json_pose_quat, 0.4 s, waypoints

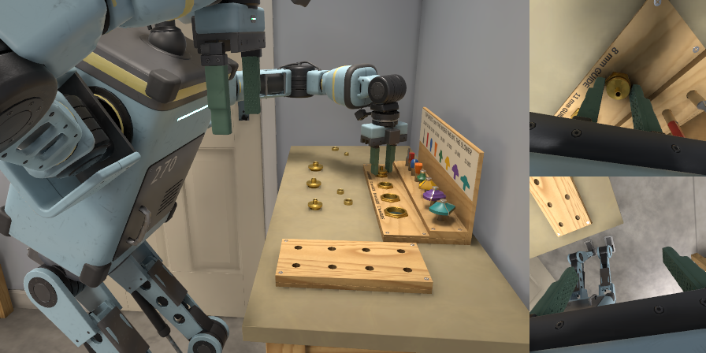R 349 -275 301, 1 -1 -100, 0 -100 1, 110. L 536 331 38, 0 0 -100, 82 57 0, 34. Base. Camera 509 -751 396, -25 91 -33, 97 25 -4
{"right": {"position": [0.349, -0.275, 0.301], "rotation": [0.003, 1.000, 0.000, 0.003], "gripper": 0.110}, "left": {"position": [0.536, 0.331, 0.038], "rotation": [0.003, -0.462, -0.887, 0.000], "gripper": 0.034}, "base": [0.000, 0.000, 0.000]}

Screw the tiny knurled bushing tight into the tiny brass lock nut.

{"left": {"position": [0.536, 0.332, 0.038], "gripper": 0.024}}
